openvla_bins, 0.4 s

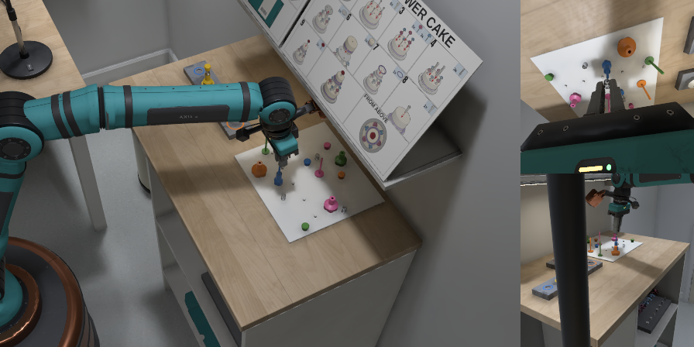R 51 -35 1685, 8 56 83, -44 -72 53, 10. Camera 1415, 4 -61 -79

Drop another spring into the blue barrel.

128 130 130 128 128 128 1
